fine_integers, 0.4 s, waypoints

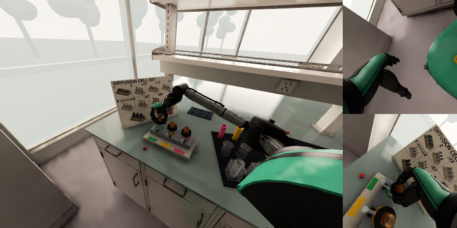R 582 -280 966, -1 0 -100, 86 51 -1, 44, tips 15 17 124, 24 75 125, 6 77 125, -10 40 61, -21 39 55. L 131 312 419, -13 16 -98, -99 7 14, 96, tips 15 12 123, 21 -106 124, 4 -106 125, -13 -107 122, -28 -104 102. Base. Head -32 28. Camera 121 -48 1343, 70 -47 -54, -53 -85 5
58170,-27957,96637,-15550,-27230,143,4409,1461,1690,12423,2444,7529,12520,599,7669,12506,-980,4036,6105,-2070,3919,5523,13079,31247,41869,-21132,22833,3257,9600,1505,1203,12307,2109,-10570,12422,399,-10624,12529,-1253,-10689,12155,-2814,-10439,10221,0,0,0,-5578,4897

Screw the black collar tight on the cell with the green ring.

58330,-27937,96585,-25966,-17636,102,2915,1748,3971,11936,2246,6463,12319,617,6509,12222,-978,4084,5761,-2107,4033,5185,13083,31228,41881,-21134,22833,3264,9600,1501,1201,12308,2111,-10566,12423,400,-10620,12530,-1255,-10689,12155,-2816,-10437,10223,-1,-2,-1,-5578,4897
